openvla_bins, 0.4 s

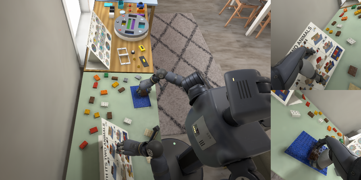R 62 26 1339, -7 56 82, -98 12 -17, 42, tips 15 17 124, 23 74 125, 6 74 125, -10 42 56, -22 42 51. L -25 310 943, -8 55 83, 94 33 -13, 96, tips 15 12 123, 21 -106 124, 4 -106 125, -13 -107 122, -28 -104 102. Base. Camera 1159, 8 -55 -83

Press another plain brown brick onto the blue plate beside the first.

128 130 131 128 128 128 73 128 128 128 128 128 128 128 128 128 128 128 128 128 128 128 128 128 128 128 128 128 255 128 128 128 128 128 128 128 128 128 128 128 128 128 128 128 128 128 128
